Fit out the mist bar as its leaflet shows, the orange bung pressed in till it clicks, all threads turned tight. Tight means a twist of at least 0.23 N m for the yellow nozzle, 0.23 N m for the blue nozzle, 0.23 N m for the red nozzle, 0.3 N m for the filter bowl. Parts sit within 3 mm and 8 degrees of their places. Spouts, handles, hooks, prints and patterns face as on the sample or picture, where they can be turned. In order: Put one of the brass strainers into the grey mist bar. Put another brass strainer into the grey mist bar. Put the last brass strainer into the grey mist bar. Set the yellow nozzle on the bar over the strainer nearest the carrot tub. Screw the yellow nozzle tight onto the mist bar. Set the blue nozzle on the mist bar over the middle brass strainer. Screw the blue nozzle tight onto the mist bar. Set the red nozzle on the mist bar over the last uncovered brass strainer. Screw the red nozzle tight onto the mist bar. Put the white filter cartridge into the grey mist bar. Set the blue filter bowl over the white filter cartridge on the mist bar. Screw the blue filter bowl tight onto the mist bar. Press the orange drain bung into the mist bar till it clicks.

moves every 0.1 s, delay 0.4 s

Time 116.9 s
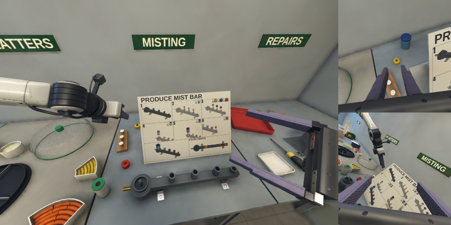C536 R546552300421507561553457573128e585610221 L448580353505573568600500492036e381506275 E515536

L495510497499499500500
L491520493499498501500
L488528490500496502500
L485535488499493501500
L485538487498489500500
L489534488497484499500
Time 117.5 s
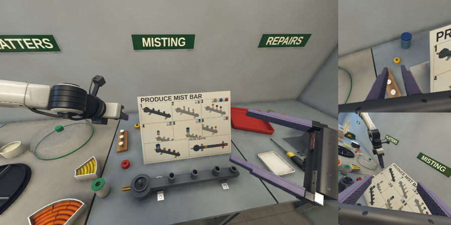C536 R546552300421507561553457573128e584610221 L446583352504574567600500493036e380508275 E515536

L496527490496481498500
L500519494497486499500
L501513497498493499500
L500507499
hold
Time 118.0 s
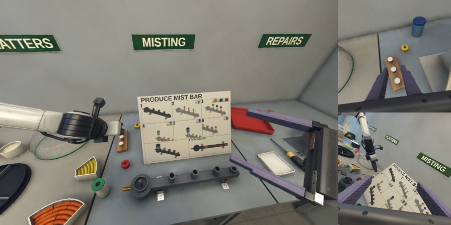C536 R546552300421507561553457573128e585610221 L440601346491576564599501514036e385512285 E515536

L501500500500500500500
hold
hold
L499503501
L499507501
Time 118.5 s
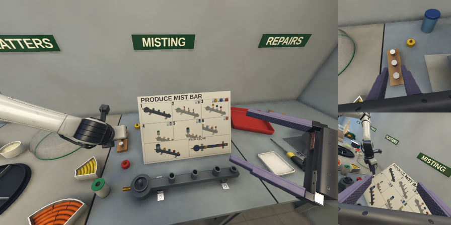C536 R546552300421507561553457573128e584610221 L440606345485578561597500524036e389512289 E515536

L500514501
L500518501
L500515501
L500510500
L500505500
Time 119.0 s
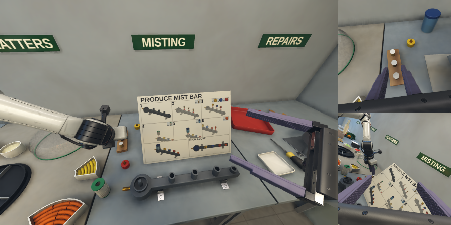C536 R546552300421507561553457573128e584610221 L440608345485578561597500524036e390513291 E515536

hold
hold
L500500500500500500481
hold
hold
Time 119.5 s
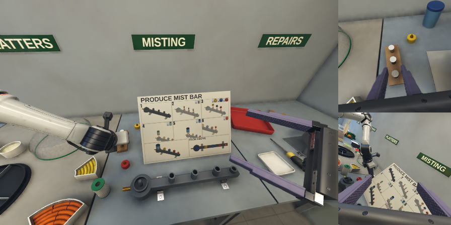C536 R546552300421507561553457573128e584610221 L440614345485578561597500524036e391515293 E515536

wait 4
L500499500500500500497
hold
hold
hold
L500494500
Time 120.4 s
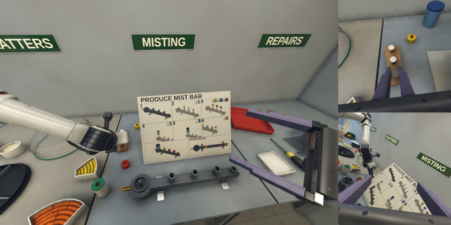C536 R546552300421507561553457573128e584610221 L440614345485578561597500524019e391515293 E515536

L501485499499501500500
L508475495497507500500
L516470490495514500500e485484476
L524472484493522499500e484486472
L530478481492528500500
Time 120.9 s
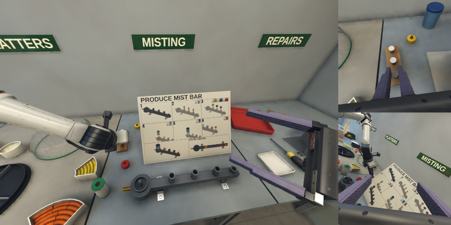C536 R546552300421507561553457573128e584610221 L440612345485578561597500524019e391515292 E515536

L534483479492531501500
L536485477493533501500
L540487476495536501500
L543488475497538501500
L545490475500538499500
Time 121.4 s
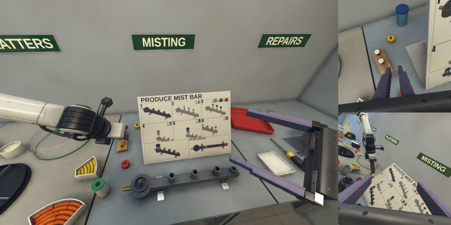C536 R546552300421507561553457573128e584611221 L453597336509585551598501481019e383507279 E515536

L547490474502537497500
L547491470503536495500
L546491468503534494500
L544491465503533493500
L543491463502532493500
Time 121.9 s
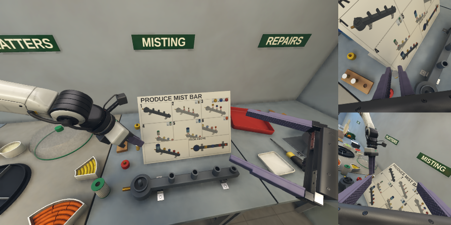C536 R546552300421507561553457573128e584610221 L474591324536587534569500428019e384503277 E515536

L539495464501529494500
L533500468501525495500
L522506478500517496500
L511510489500509498500
L504508496500504499500
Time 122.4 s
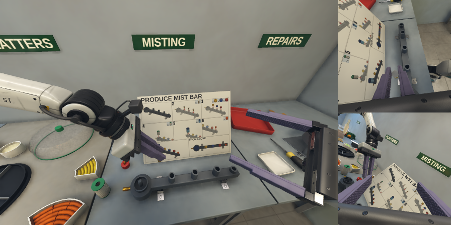C536 R546552300421507561553457573128e584610221 L500586304560580506510500401019e391504286 E515536

hold
hold
hold
L500505499
L500510499
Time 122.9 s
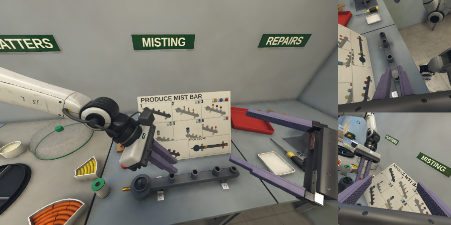C536 R546552300421507561553457573128e584610221 L506589298563578496493500400019e395506292 E515536

L500514500
L500515500
L500516500e505505507
L500515500e505503506
L499513500
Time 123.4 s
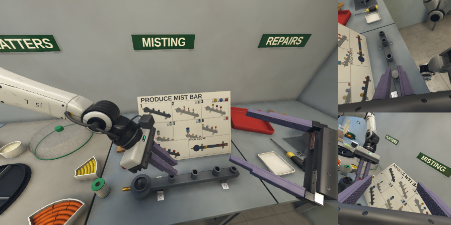C536 R546552300421507561553457573128e584611221 L506592297563578496493500400019e396506293 E515536

L500511500
L500507500
hold
hold
hold
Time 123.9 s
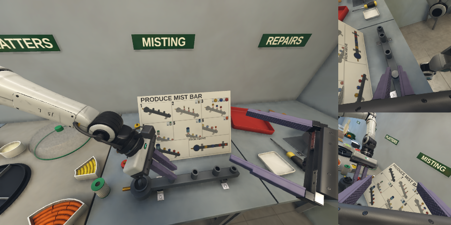C536 R546552300421507561553457573128e584610221 L506599297563578496493500400019e400507296 E515536

L500499500500500500511
hold
L500500500
hold
hold
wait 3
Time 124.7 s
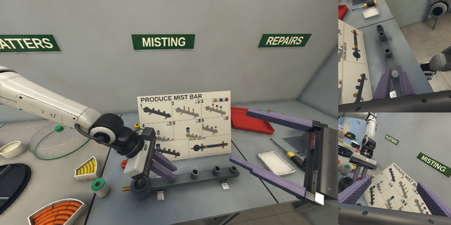C536 R546552300421507561553457573128e585610221 L506600297563578496493500400030e401507297 E515536

L498494501
L494488504500498500500
L482487512500492501500
L469489520500487502503
L460493526499483501500
L455498530499480501504e459523464
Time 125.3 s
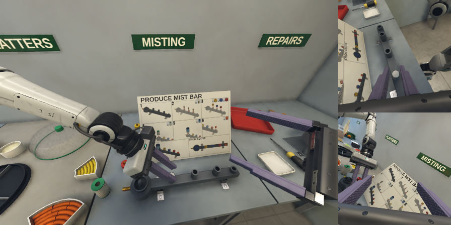C536 R546552300421507561553457573128e584610221 L505598298563578496494500400030e398508295 E515536

L453502532499478502500e463529464
L452504532499476502500e468535464
L452504533500473502500e472548465
L454504534500471501500
L457505535500469501500e487568476
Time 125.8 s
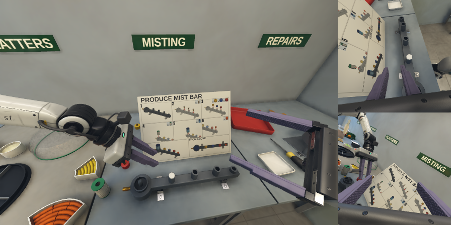C536 R547552300421507561553457573128e584611221 L484595312559579515526499404034e378517277 E515536

L460505536501469501500e497547486
L462504536501469501500e500514496
L463503537501469500500e500482505
L463504538502469501500e504447516
L465505538502470501500
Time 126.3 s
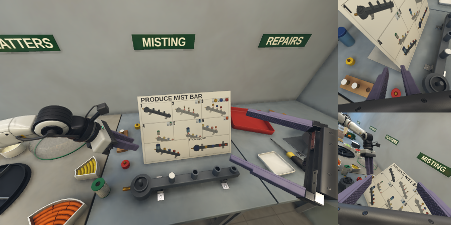C536 R547552300421507561553457573128e585610221 L463597328546580540567498426034e368543263 E515536

L468508535502473500500
L474512530501477500500
L483514520501484500500
L493512510501492500500
L497507503
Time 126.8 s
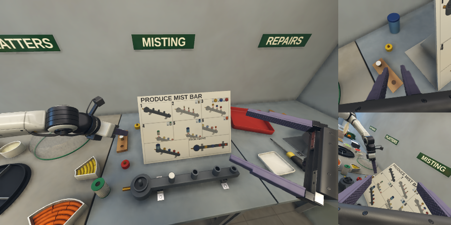C536 R546552300421507561553457573128e584610221 L442600350514578561597500478034e372525271 E515536

hold
hold
hold
L500504500
L500508500
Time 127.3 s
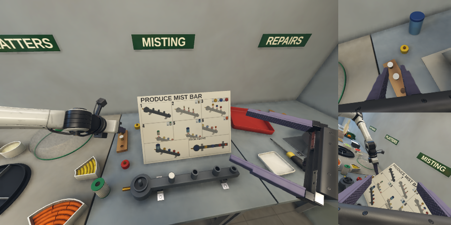C536 R546552300421507561553457573128e585610221 L437605356505578563600500493034e377521278 E515536

L500514500
L501518500
L501515500
L500510500
L500505500
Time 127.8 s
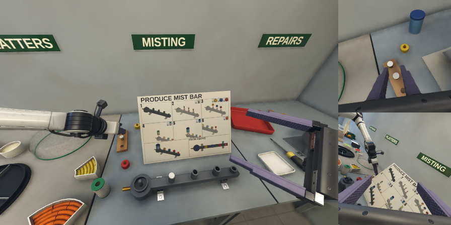C536 R546552300421507561553457573128e585610221 L437608356505578563600500493034e377521278 E515536

hold
L500500500
L500500500500500500483
hold
hold
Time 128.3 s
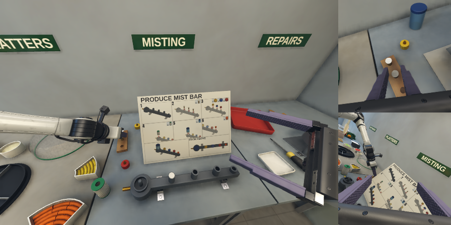C536 R546552300421507561553457573128e585610221 L438614356505578563600500492034e379523281 E515536

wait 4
L500500500500500500497
hold
hold
L500493500
L500485500
L500473497500501500500
L500464494500504500500
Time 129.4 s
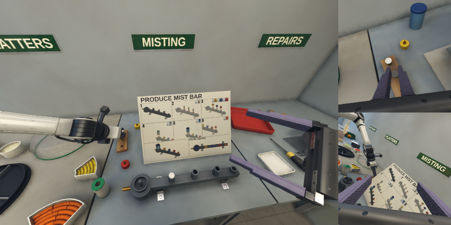C536 R546552300421507561553457573128e584610221 L438614356505578563600500492019e379523281 E515536

L500465487500508500500e476529465
L503472481500513499500e475565461
L506478477500516499500e484580462
L511486470500521499500e496577464
L517493465499525500500e502558470
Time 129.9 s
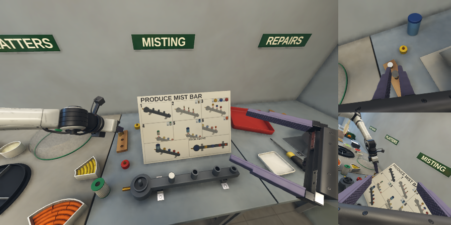C536 R546552300421507561553457573128e584610221 L438601354507578563599500488019e375523275 E515536

L526499464498526500500e502530482
L537501468498525500500e500501499
L546502474498523500500e497473516
L550500479498520500500e497440530
L547499484498516501500e504418537
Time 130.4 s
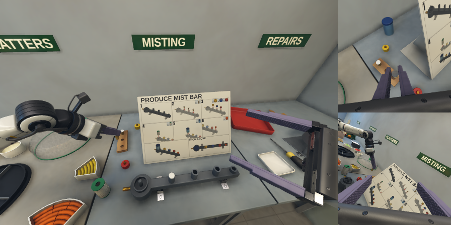C536 R546552300421507561553457573128e584611221 L446592337534578553586498448019e369561254 E515536

L546498485498514501500
L548496484499514500500
L551496483499515499500
L552494481500516499500
L552493480501517499500
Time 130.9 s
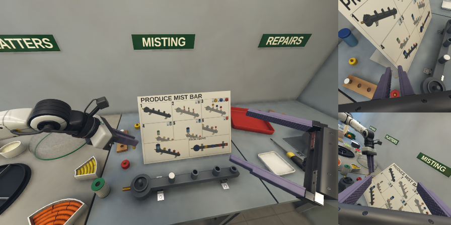C536 R546552300421507561553457573128e585611221 L468592326547580537565497424019e368538265 E515536

L552493478501517499500
L551493478501516498500e541481527
L551493477501516498500e540488525
L550494477501517498500
L547497477501516498500
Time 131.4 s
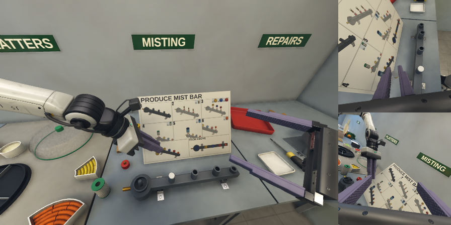C536 R546552300421507561553457573128e584611221 L495589316556580522540497408019e388507285 E515536

L542500479502515498500
L530504485501511498500e526505516
L517507492500506498500e513510512
L507506497e504509507
hold
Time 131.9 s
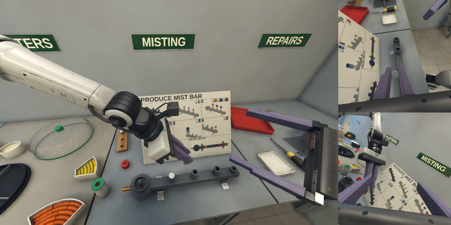C536 R546552300421507561553457573128e584610221 L521587304561579506511499401019e411498297 E515536

hold
L500504500
L501510500e501509506
L501514500e501514509
L500516501e501514508
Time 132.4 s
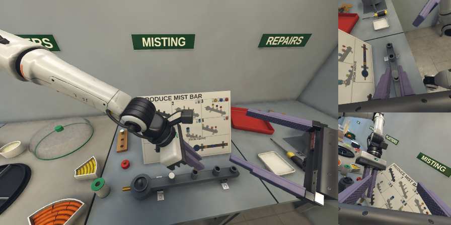C536 R546552300421507561553457573128e584610221 L527589300563578502503500400019e419501303 E515536

L499516501e502513507
L500516500e502513507
L500513500e501512506
L500511500
L500506500
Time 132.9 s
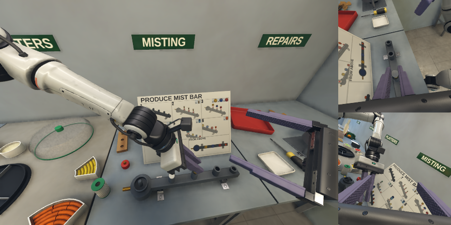C536 R546552300421507561553457573128e584610221 L527596300563578502503500400019e420507306 E515536

hold
hold
hold
L500500500501500500511
hold
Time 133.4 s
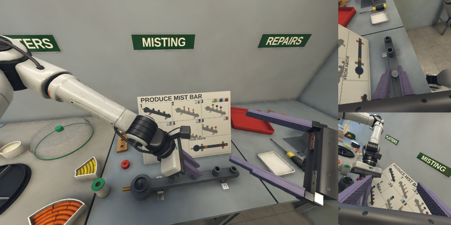C536 R546552300421507561553457573128e584611221 L528601300563578502503500400019e420512308 E515536

hold
hold
hold
hold
hold
hold
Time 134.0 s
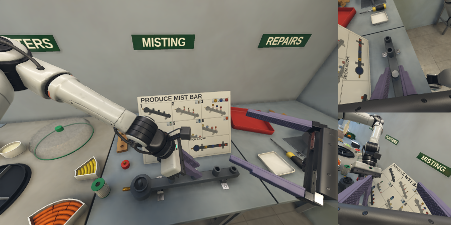C536 R546552300421507561553457573128e584611221 L528601300563578503503500400030e420512308 E515536

R505502499498500499500 L498494501
R511506497495500498500 L493488503499499500500
R521511494490501496500 L481486508499495501500
R529515491485502494500 L467486513499492502503
R533516490483503493500 L457488517499489502500
R534517490482503493500e534480496 L452491520499487502500
R535518491481504492500e535477493 L450495521499486502500
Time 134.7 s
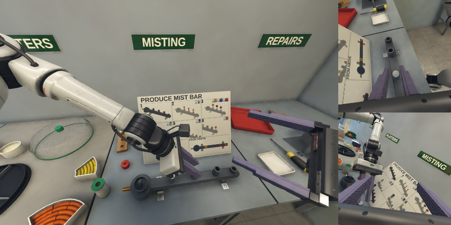C536 R549554300422510561553459575128e587610220 L526599301563578502504500400030e419509307 E515536

R535517492481505492500e540470483 L449497521499486502500
R536518493482507493500e538468477 L448497521499485501500
R537520495482509493500e534467475 L448498521499483501500
R535521497483510493500e526470480 L449499522499482501500
R533520499485511494500e520473483 L449500524500481501500
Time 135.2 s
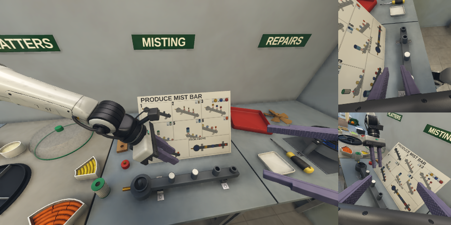C536 R568563294429542557554480582128e610596214 L501593312559580515527498404033e390511290 E515536

R524515500489508496500e515478486 L449502527500478500500
R515510499493505497500e511483490 L450503530501476499500
R507505500e505491495 L453505535502474499500
L456507540503473499500
L459508544504473499500
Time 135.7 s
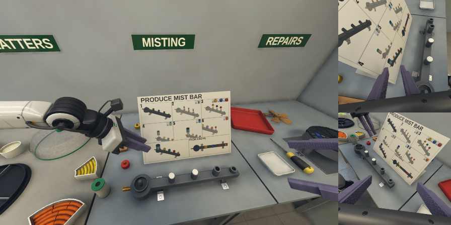C536 R586573292443564551565497576128e621583205 L477591322552580530553497415033e373526273 E515536

R500500500 L461509545505474500500
L464511545505475500500
L467513545505475500500e510468526
L471515541504478501500
L477517534504482501500
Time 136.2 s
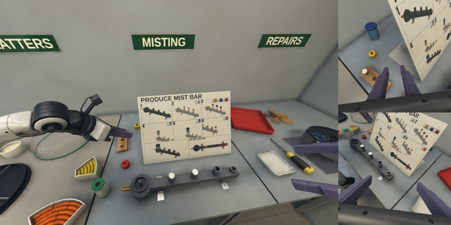C536 R590576292447569549568500573128e624579202 L451595344533576556588497452033e368542263 E515536

L485516523503489500500
L493513511502495500500
L497507504
L500502501500499500500
hold
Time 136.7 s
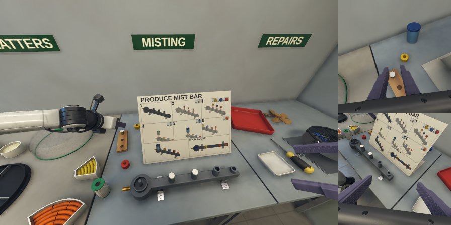C536 R590575292447569550568500573128e624579202 L436602364509572569599500488033e373529275 E515536

hold
L500504500
L500508500
L501514500
L501517500
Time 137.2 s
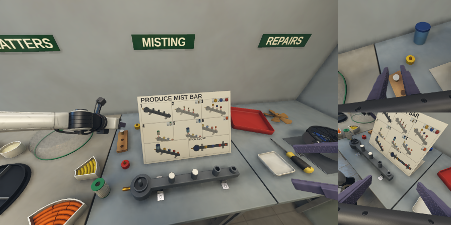C536 R590575292447569550568500573128e624579202 L434605367505571570600500493033e376528278 E515536

L500515500e507496509
L500510500e507494508
L500504500
hold
hold
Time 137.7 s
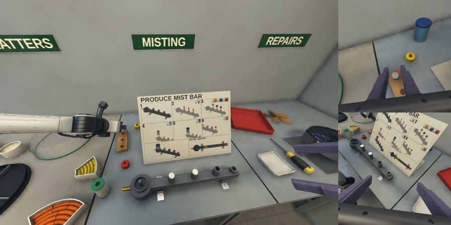C536 R590575292447569550568500573128e624579202 L435611367505571570600500493033e377528281 E515536

L500500500500500500484
hold
hold
hold
hold
hold
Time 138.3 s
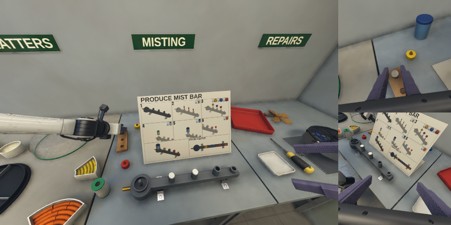C536 R590575292447569550568500573128e624579202 L435613367505571570600500493033e379526282 E515536

hold
L500500500500500500497
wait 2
Le502496502
Le506489505
Le509483507
Le513480509
Le512483508
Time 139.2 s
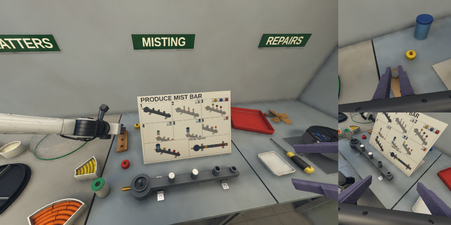C536 R590575292447569549568500573128e624579202 L435613367505571570600500493019e379526282 E515536

hold
hold
hold
L500494500
L501486499
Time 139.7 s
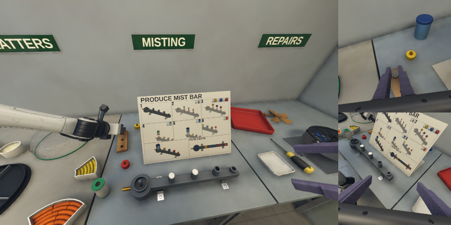C536 R590576292447569550568500573128e624579202 L435613367505571571600500493019e383519286 E515536

L507476493498496497500e500483492
L514468485496492493500e503475490
L521465477493490490500e505472488
L525466471492489488500e505474487
L527468467491490489500e504477487
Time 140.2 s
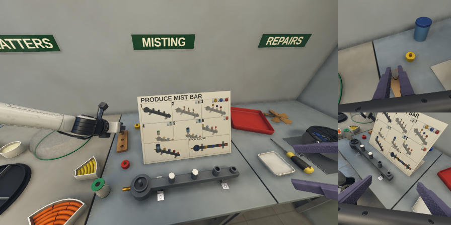C536 R590575292447569549568500573128e624579202 L435609366505571570600499493019e383517285 E515536

L528470465492495490500e501481484
L525475463493507494500e492490476
L520481464496519498500e482501469
L511491471501531503500e475515466
L505500479506538506500e479514467
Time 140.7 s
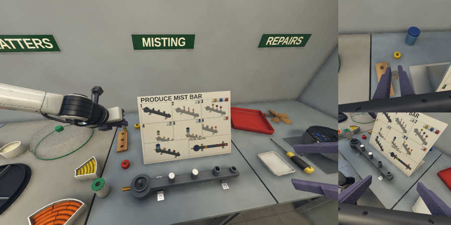C536 R590575292447569549568500573128e624579202 L447591352508579561597480512019e385504278 E515536

L503505485508538507500e488504473
L503505489510534506500e496499481
L504506491510532505500
R500500500 L508507490512533505500e489522492
L514507488513535505500e481544495
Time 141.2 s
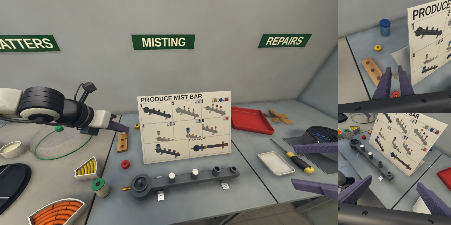C536 R590575292447569549568500573128e624579202 L455585336533579551593483466019e376505262 E515536

L526506485513535504500e483555505
L541503481513534503500e490555517
L549501480510527501500
L551497482505517500500
L551495484502509500500
